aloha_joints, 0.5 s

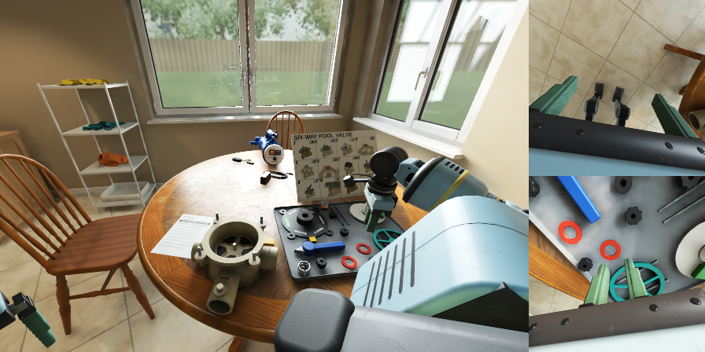R joints -37 54 81 108 81 -102 -39, 193 -660 855, 1 0 -100, 35 -94 0, 24. L joints 126 14 -85 84 94 -96 70, 538 30 928, 0 0 -100, 0 -100 0, 110. Torso joints 339. Base. Head -56 27. Camera 187 -76 1269, 50 -74 -45, -83 -56 0
[2.203, 0.252, -1.484, 1.461, 1.636, -1.683, 1.216, 1.00, -0.641, 0.935, 1.420, 1.888, 1.408, -1.779, -0.679, 0.21, 0.339, 0.000, 0.000, 0.000, -0.978, 0.471]

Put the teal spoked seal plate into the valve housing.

[2.201, 0.252, -1.485, 1.460, 1.635, -1.683, 1.216, 1.00, -0.683, 0.869, 1.408, 1.752, 1.377, -1.693, -0.911, 0.21, 0.340, 0.000, 0.000, 0.000, -0.979, 0.468]
